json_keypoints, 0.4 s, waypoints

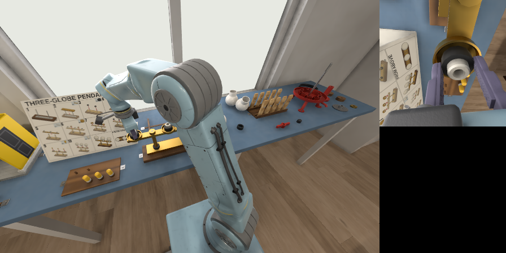R 473 274 1032, 0 0 -100, -96 -28 0, 37. Base. Camera 18 159 1429, 69 -23 -69, -32 -95 0
{"arm": {"points": [472.6, 273.3, 1152.2, 500.2, 281.6, 1032.2, 445.0, 265.7, 1032.2]}, "base": [0.0, 0.0, 0.000]}

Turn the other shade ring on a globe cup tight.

{"arm": {"points": [471.1, 257.0, 1152.2, 487.0, 246.8, 1032.2, 455.6, 267.6, 1032.2]}, "base": [0.0, 0.6, 0.000]}
